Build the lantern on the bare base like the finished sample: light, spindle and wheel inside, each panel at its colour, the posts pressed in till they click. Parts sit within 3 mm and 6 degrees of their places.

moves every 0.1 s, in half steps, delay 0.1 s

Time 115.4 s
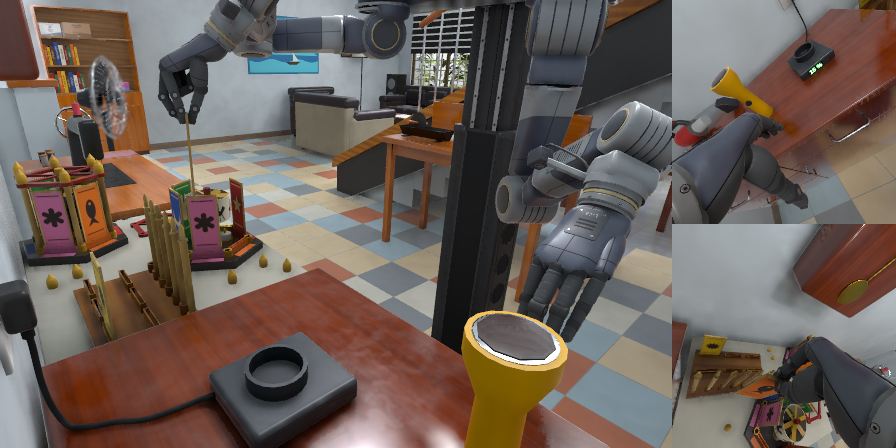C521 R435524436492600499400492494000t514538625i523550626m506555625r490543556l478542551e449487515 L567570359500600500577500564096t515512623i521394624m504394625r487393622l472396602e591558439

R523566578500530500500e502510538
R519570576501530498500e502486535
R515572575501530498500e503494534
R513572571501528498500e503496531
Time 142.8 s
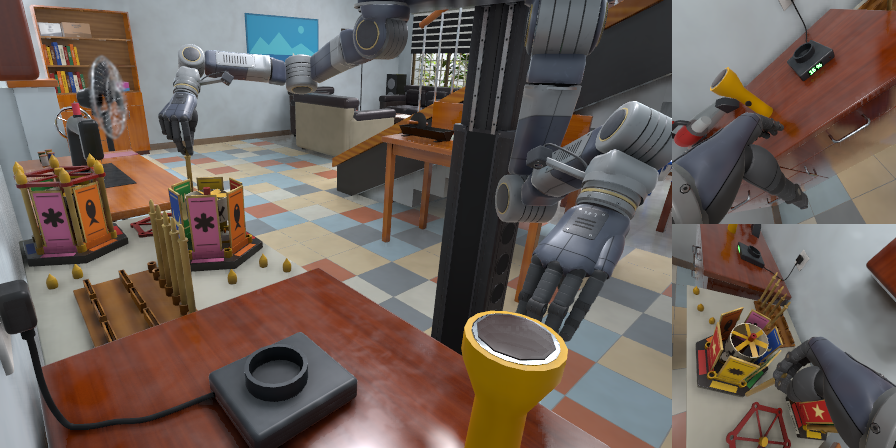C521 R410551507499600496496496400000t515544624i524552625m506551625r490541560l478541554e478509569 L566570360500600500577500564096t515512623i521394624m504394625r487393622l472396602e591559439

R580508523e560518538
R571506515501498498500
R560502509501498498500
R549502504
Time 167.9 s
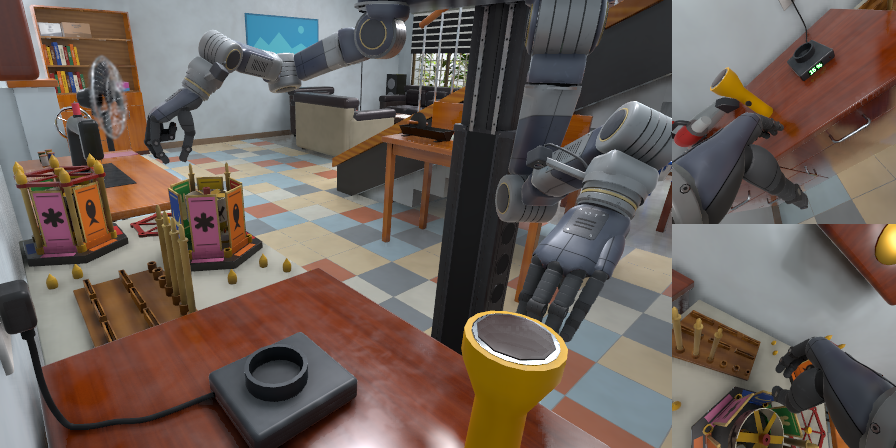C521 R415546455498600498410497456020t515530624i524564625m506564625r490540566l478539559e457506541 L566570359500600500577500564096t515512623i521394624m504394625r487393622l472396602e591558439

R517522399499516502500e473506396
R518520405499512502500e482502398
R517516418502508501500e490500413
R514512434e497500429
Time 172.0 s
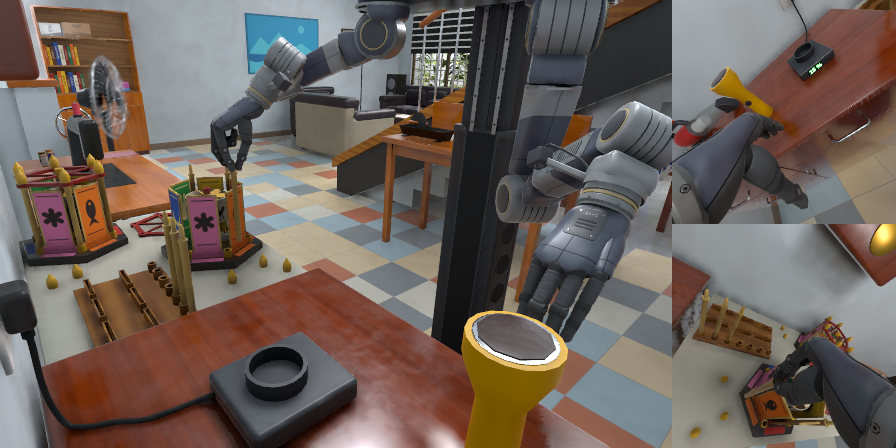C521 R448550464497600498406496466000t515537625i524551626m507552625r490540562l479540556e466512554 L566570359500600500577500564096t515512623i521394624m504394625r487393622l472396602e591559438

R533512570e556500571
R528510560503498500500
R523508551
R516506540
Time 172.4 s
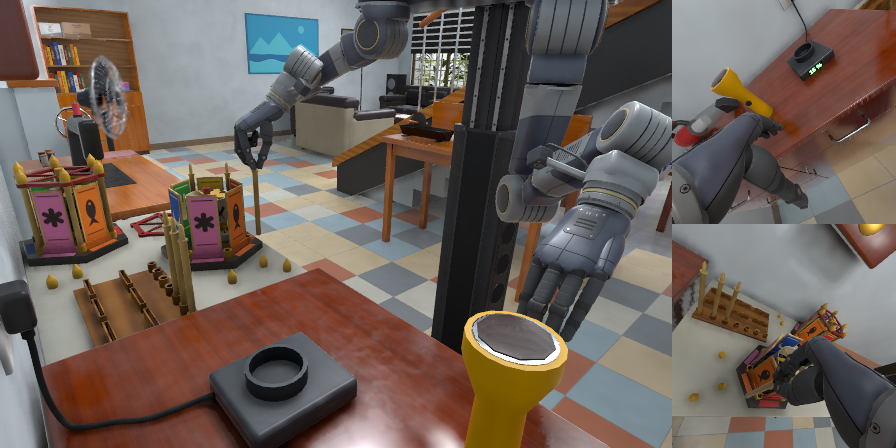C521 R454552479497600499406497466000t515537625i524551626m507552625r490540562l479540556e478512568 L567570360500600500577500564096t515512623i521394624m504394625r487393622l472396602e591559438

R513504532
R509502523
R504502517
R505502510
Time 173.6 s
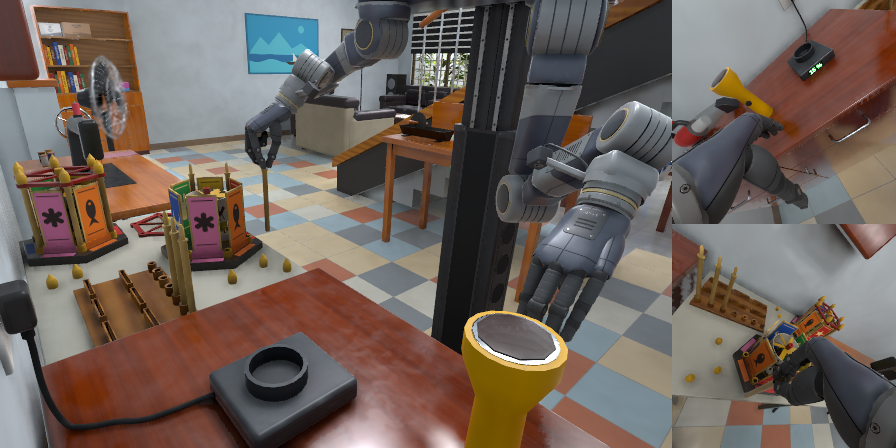C521 R456554486497600499406497466000t515537625i524551626m507552625r490540562l479540556e485510574 L566570359500600500577500564096t515512623i521394624m504394625r487393622l472396602e591559438

R480500496497500500500
R474500496
R471500497e490492497
R470502495e487492494
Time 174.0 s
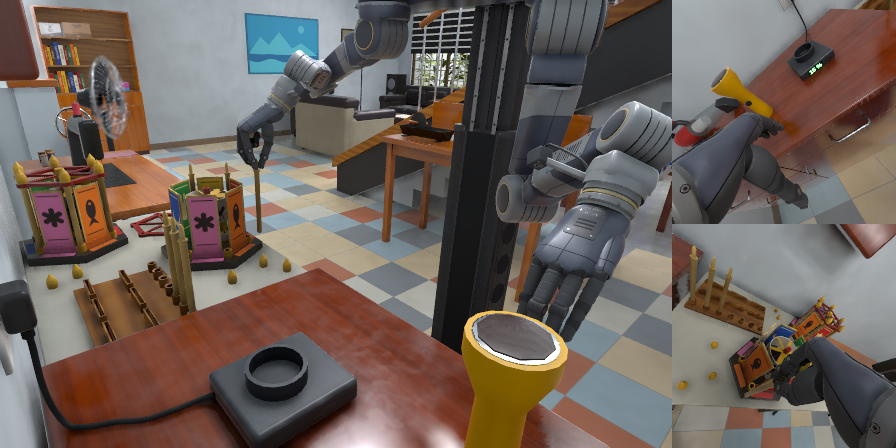C521 R450554485497600498406497466000t515537625i524551626m507552625r490540562l479540556e484509574 L566570359500600500577500564096t515512623i521394624m504394625r487393622l472396602e591559438

R474504496e491496495
R481502497
R487500500
R492500501
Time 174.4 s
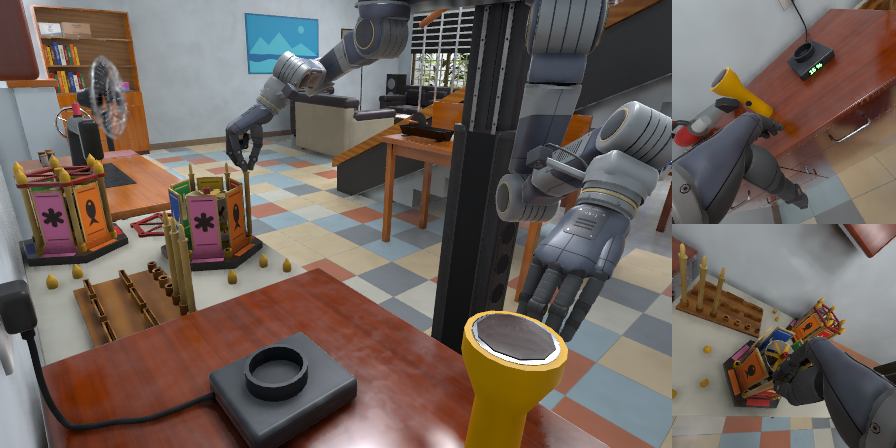C521 R445555484497600498406497466000t515537625i524551626m507552625r490540562l479540556e482509573 L566570359500600500577500564096t515512623i521394624m504394625r487393622l472396602e591558439

R496500499
hold
R500502500
R502506501
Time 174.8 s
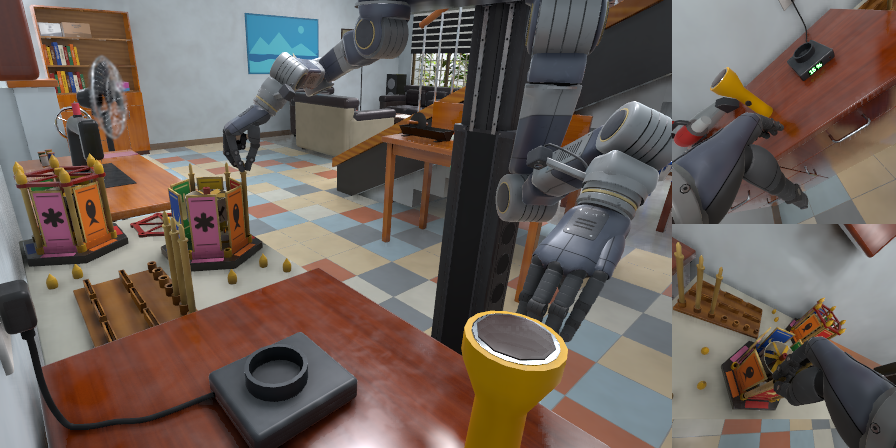C521 R444555484497600498406497466000t515537625i524551626m507552625r490540562l479540556e482509572 L566570359500600500577500564096t515512623i521394624m504394625r487393622l472396602e591558439

R504512501
R503514500
R502510501
hold
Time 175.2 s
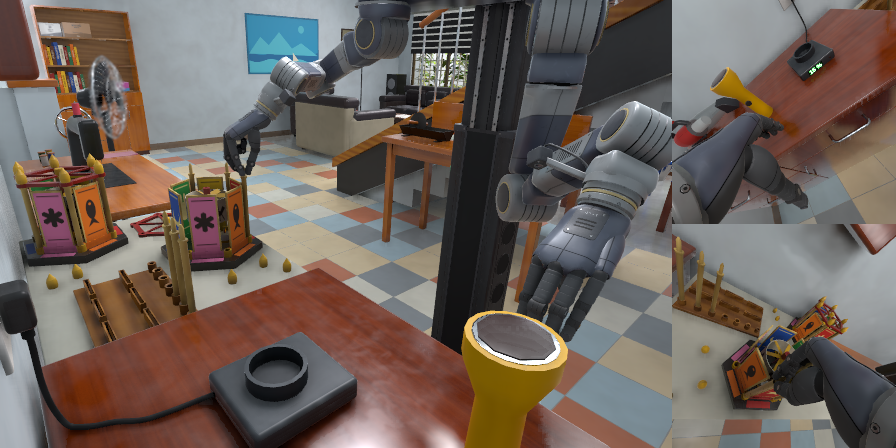C521 R444558484497600498406497466000t515537625i524551626m507552625r490540562l479540556e483511572 L566570359500600500577500564096t515512623i521394624m504394625r487393622l472396602e591558439

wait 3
R503500500
R503504500
R502508501
R502510501
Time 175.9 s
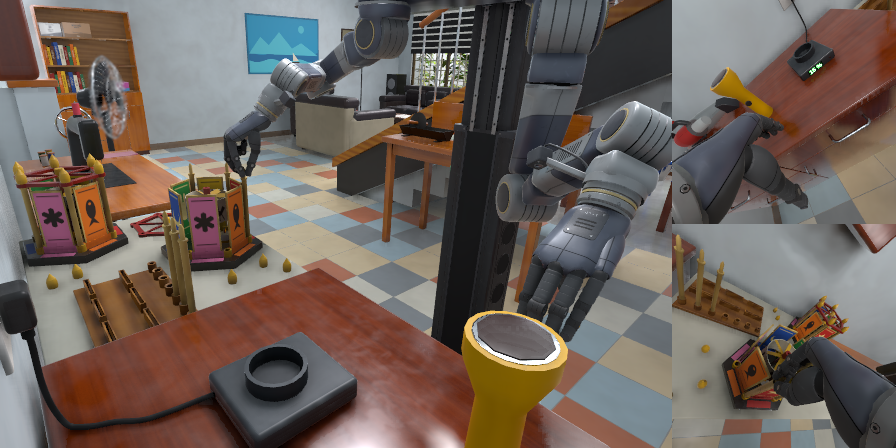C521 R444559484497600498406497466000t515537625i524551626m507552625r490540562l479540556e483511572 L566570359500600500577500564096t515512623i521394624m504394625r487393622l472396602e591558439

R503510500
R503510500
R502510501
R502514501
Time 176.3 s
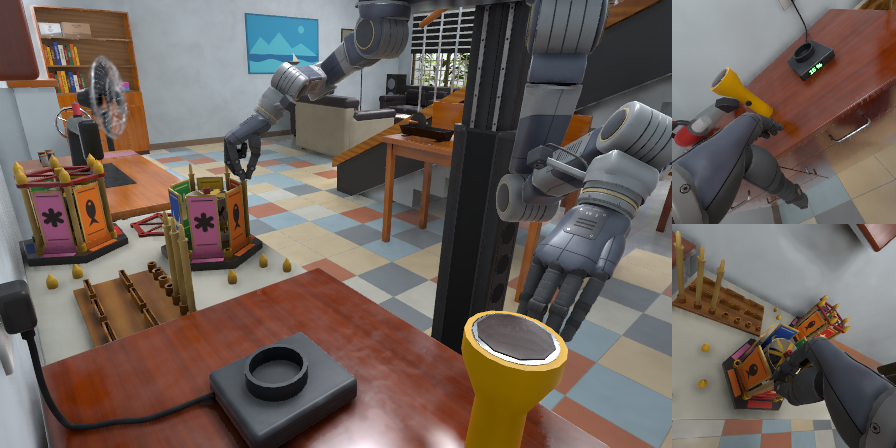C521 R444560484497600498406496466000t515538625i524551626m506551625r490540562l479540556e484512572 L567570359500600500577500564096t515512623i521394624m504394625r487393622l472396602e591558439

R502518501
R503520503
R503524503
R500500500500500500500
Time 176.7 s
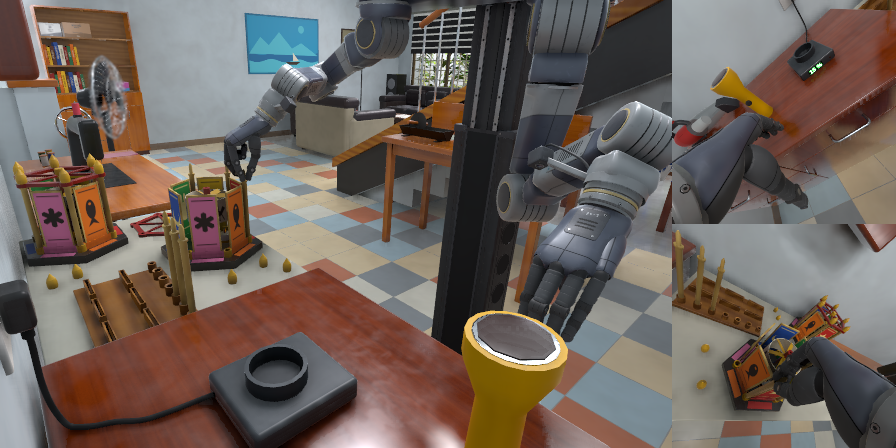C521 R444561484495600498406495465000t515537625i524550625m506550623r490540562l479540556e484513572 L567570359500600500577500564096t515512623i521394624m504394625r487393622l472396602e591558439

R502500501500500497500
hold
hold
hold
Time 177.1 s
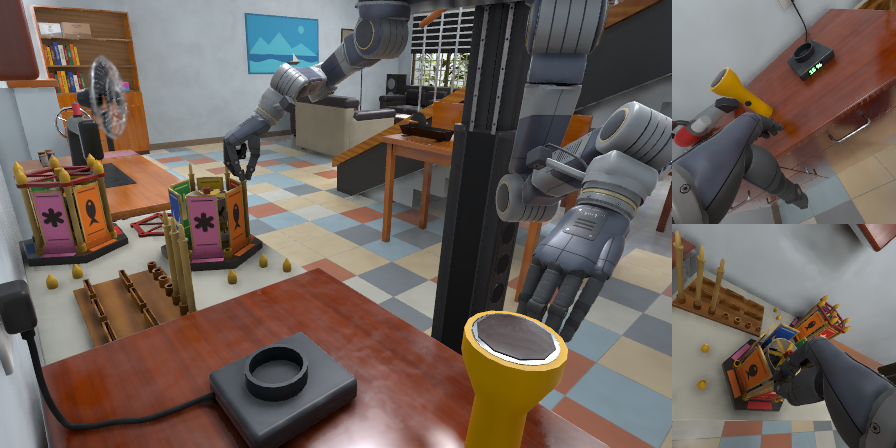C521 R444561484496600497406496465000t515537625i524550625m506550624r490540562l479540556e484512572 L566570359500600500577500564096t515512623i521394624m504394625r487393622l472396602e591558439

hold
R506502502m500500501
R509500502t501502499i500503500m500504501r500500501l500500501
R509500502t500497499i501509501m500509501r500500502l500500502
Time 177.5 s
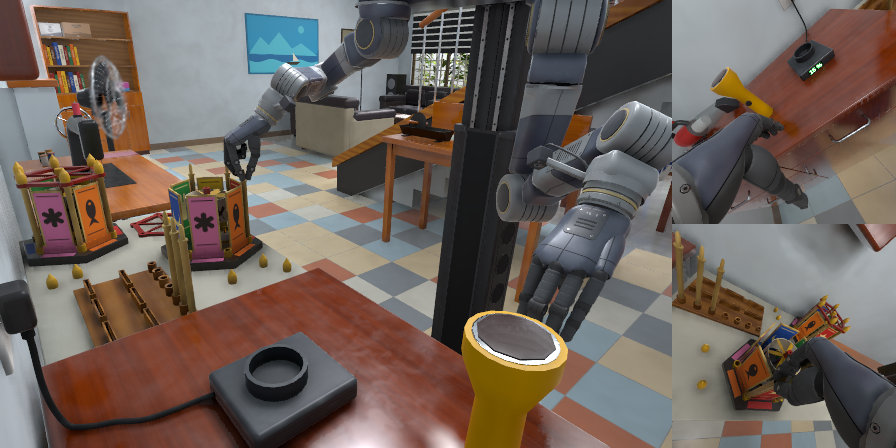C521 R444560484496600497406496465000t515537625i524550626m506550624r490540562l479540556e484512573 L566570359500600500577500564096t515512623i521394624m504394625r487393622l472396602e591558439

Rt500494500i501510500m500511501l500499503
Ri500510500m500511501r500500502l500500502
R503500500i499505499m500509501r500500502
Rm500507501
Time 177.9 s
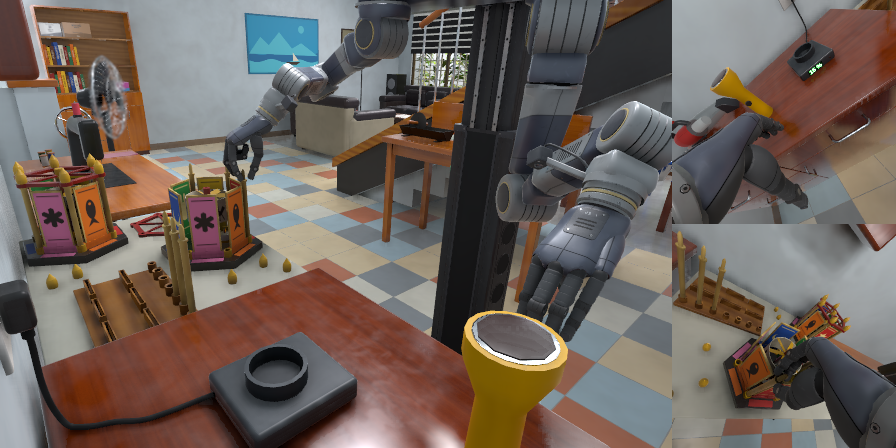C521 R445560484497600497406496465014t515532625i524562626m506561625r490540565l478539559e485513573 L567570359500600500577500564096t515512623i521394624m504394625r487393622l472396602e591558439

R502498501m500502501
R503486500m500498500
R503474500
R501464498
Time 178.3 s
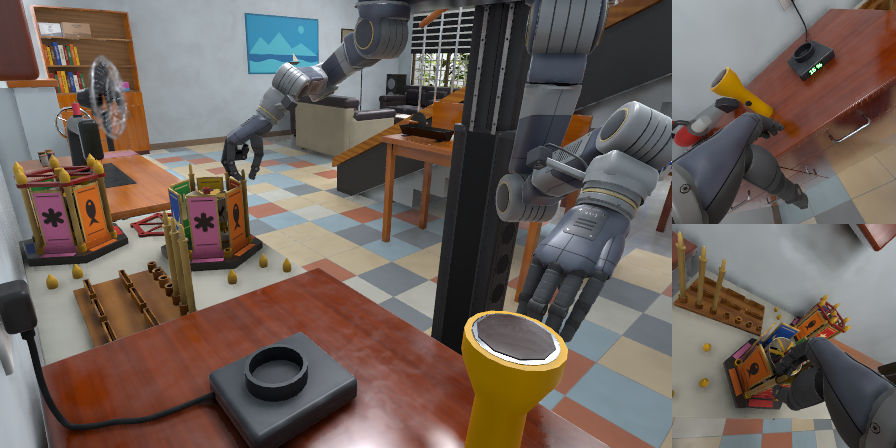C521 R445559484497600498406496465017t515532625i523562625m506564626r490540566l478539559e484512573 L566570359500600500577500564096t515512623i521394624m504394625r487393622l472396602e591558439

R500456494t500498500i500502501m500501500
R495452475i500502500e455476475
R488452453
R481460429
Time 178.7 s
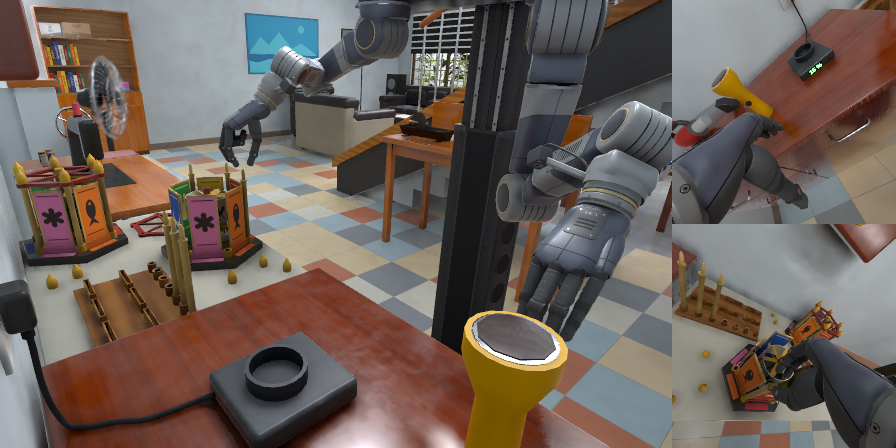C521 R444549480497600498406496465019t515530625i523564625m506564626r490540566l478539559e475507567 L567570360500600500577500564096t515512623i521394624m504394625r487393622l472396602e591558439

R477470412501502498500
R474484404e425488403
R474494404e441488403
R475504406e455496404
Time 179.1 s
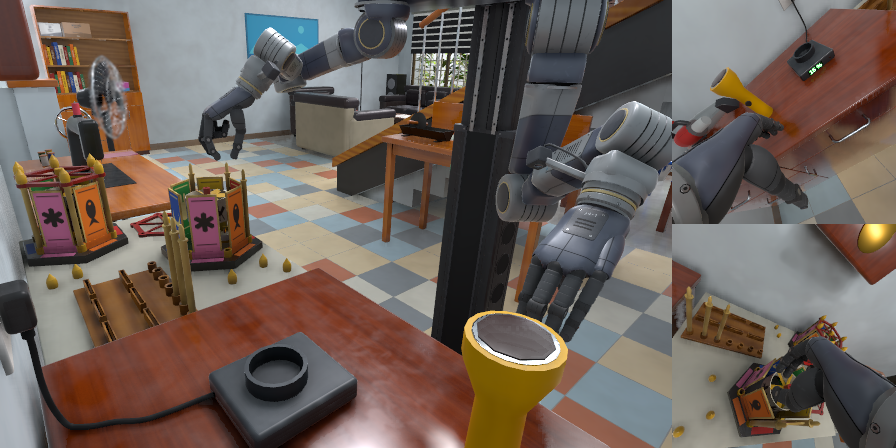C521 R438544460498600498406497466020t515530625i523564625m506564626r490540566l478539559e459505546 L566570359500600500577500564096t515512623i521394624m504394625r487393622l472396602e591558439

R476510404e465498405
R474514404e475500406
R475518406e482498406
R477522407
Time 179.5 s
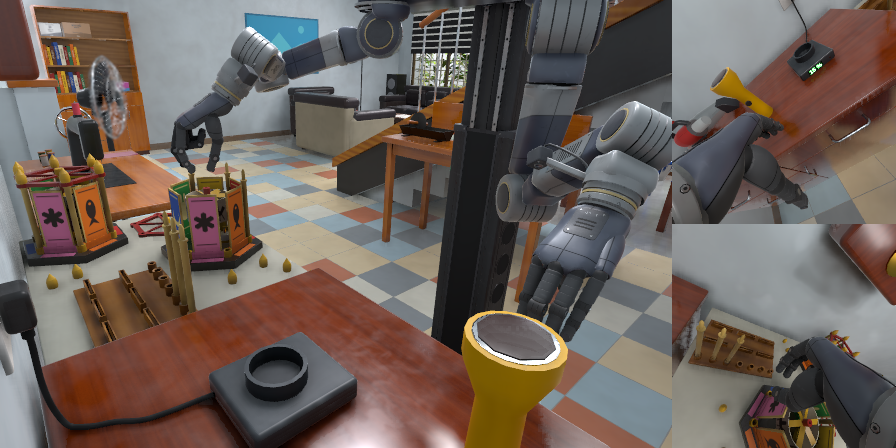C521 R432547439498600499406498466020t515530625i523564625m506564626r490540566l478539559e453504525 L566570359500600500577500564096t515512623i521394624m504394625r487393622l472396602e591558439

R477522412500500503500
R481520426
R487516442
R491512461
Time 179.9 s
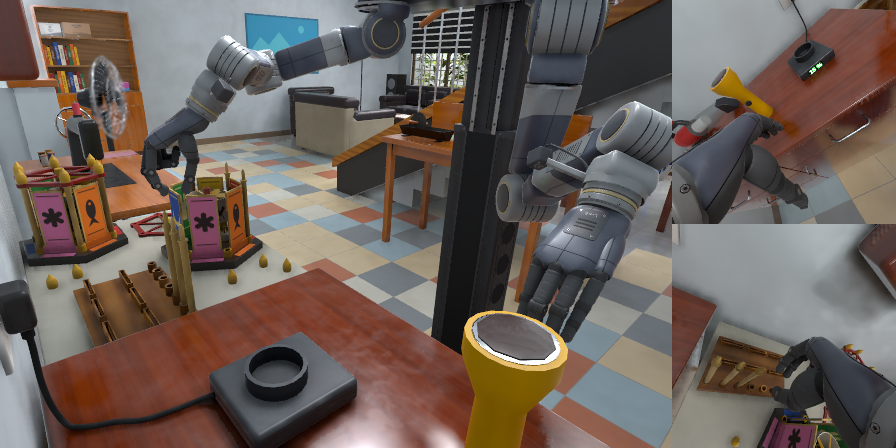C521 R427552420497600500406497466020t515530625i523564625m506564626r490540566l478539559e453505508 L566570359500600500577500564096t515512623i521394624m504394625r487393622l472396602e591558439

R494508479e502496479
R498504493
hold
hold
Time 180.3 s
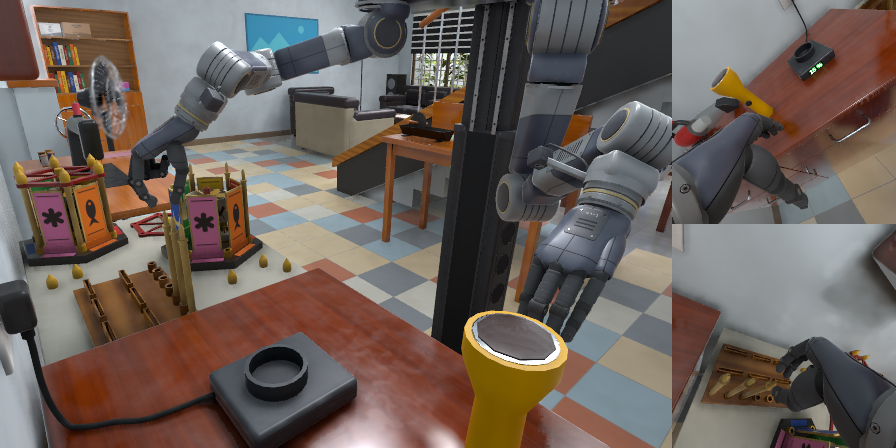C521 R426553416497600499406497466020t515530625i523564625m506564626r490540566l478539559e453504505 L567570359500600500577500564096t515512623i521394624m504394625r487393622l472396602e591558439

hold
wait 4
R500498503
hold
hold
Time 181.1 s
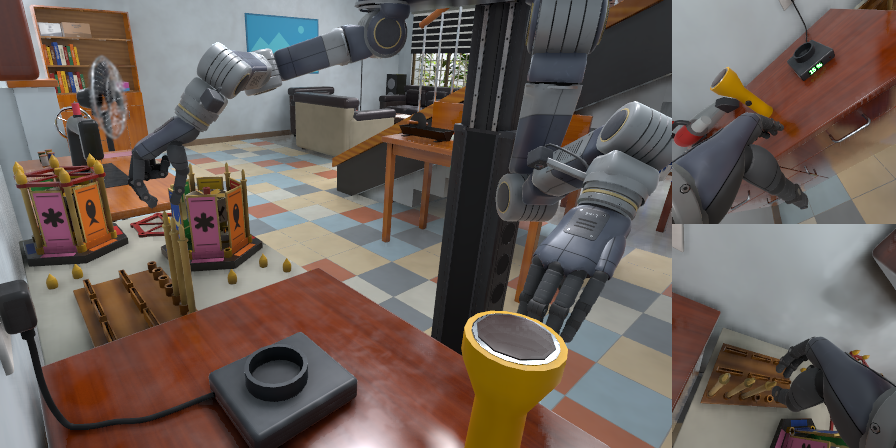C521 R426553416497600499406497466020t515530625i523564625m506564626r490540566l478539559e453505505 L567570359500600500577500564096t515512623i521394624m504394625r487393622l472396602e591558439

hold
R502510504
R502524504t500506500i500497501m500495500
R502530504i500496501m500494500
R500530503t500506500i500495500
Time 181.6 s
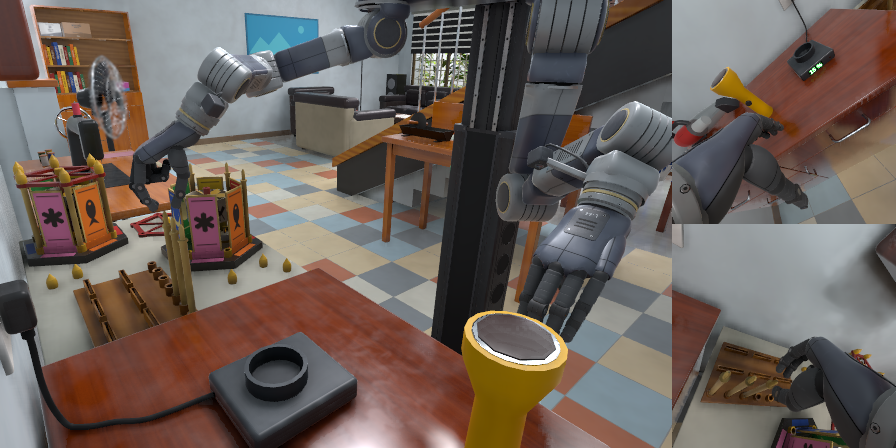C521 R426557416497600499406497466016t515532625i524563626m506562626r490540566l478539559e454507505 L567570359500600500577500564096t515512623i521394624m504394625r487393622l472396602e591558439

R500524503t500506499i500493499m500494499
R502514501t500505500i500493500m500494500
Rt500505500i500494500m500495500
Rt500504500i500494500m500495500
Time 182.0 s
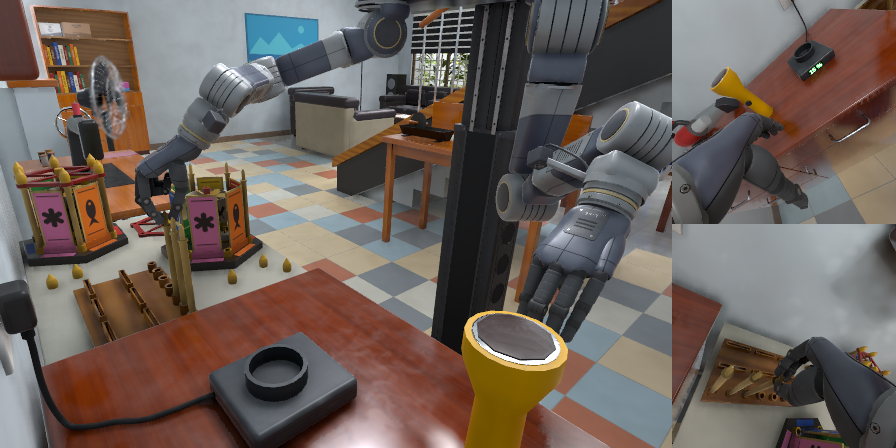C521 R426562416497600499406497466002t515539625i524556626m506555626r490540566l478539559e454509506 L566570359500600500577500564096t515512623i521394624m504394625r487393622l472396602e591558439

R502500501t501503499i500498499m500499499
Ri499498499m500499499r500500498l501500499
Rr500500497l501500498
Rt500504499i499497499m500498499
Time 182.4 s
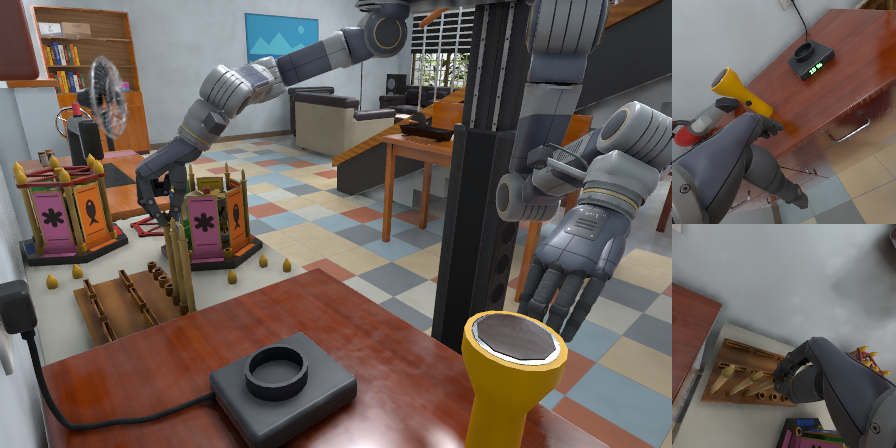C521 R426562416497600499406497466000t515539625i524554626m506553625r490540565l479539559e454509505 L567570359500600500577500564096t515512623i521394624m504394625r487393622l472396602e591558439

R502498501r499501498l500500498
R502490501
R502482501
R500472503e493482499
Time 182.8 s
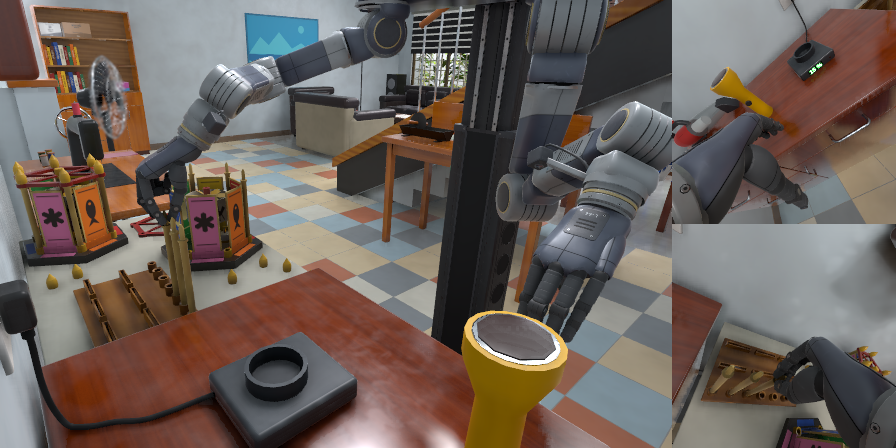C521 R426560416497600499406497466000t515540625i524554626m506553625r490541563l479540556e454508505 L566570359500600500577500564096t515512623i521394624m504394625r487393622l472396602e591558439

R500464503
R498464509
R492466519
R480466536500502500500
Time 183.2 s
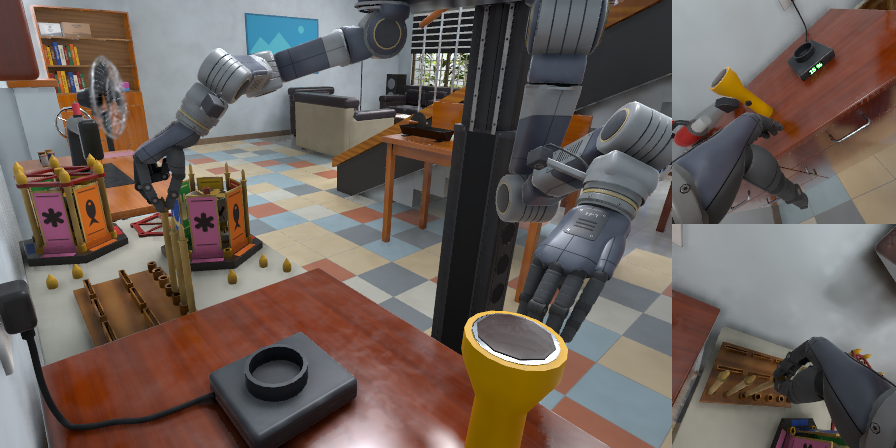C521 R425554418497600499406497466000t515540625i524554626m506553625r490541562l479540556e453505507 L567570359500600500577500564096t515512623i521394624m504394625r487393622l472396602e591558439

R471466549501504498500
R461472564500506500500e494486553
R455482575500508500500e498490561
R453494581500508500500e502498562
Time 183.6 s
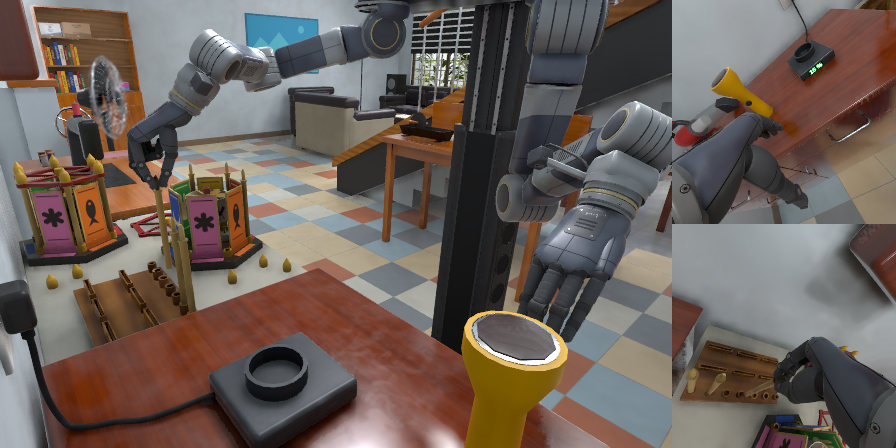C521 R418547429497600499405497470000t515540625i524554626m506553625r490541562l479540556e452502519 L567570359500600500577500564096t515512623i521394624m504394625r487393622l472396602e591558439

R453502581500508500500e507504563
R454506579500508500500e509504557
R454510576500508500500
R454514576500508500500
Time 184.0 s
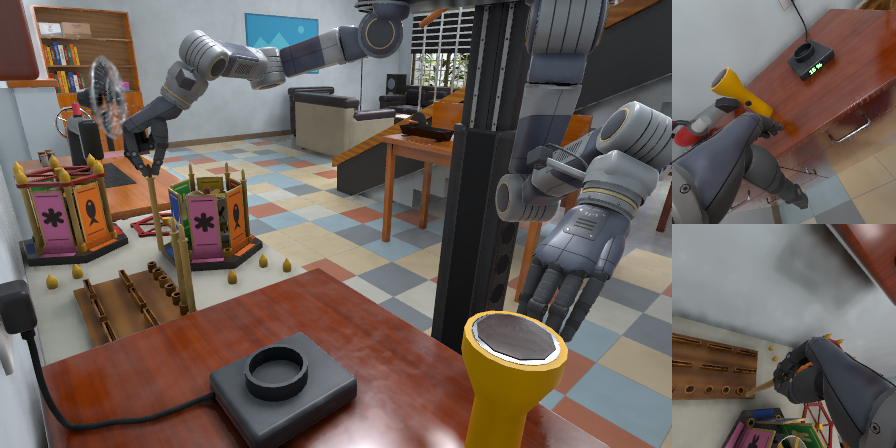C521 R407548447497600499403497476000t515540625i524554626m506553625r490541562l479540556e454504532 L566570359500600500577500564096t515512623i521394624m504394625r487393622l472396602e591558439

R456514573500506500500
R460512566500506500500e513504537
R465510560500506500500e511502530
R470508551500504500500e509500526
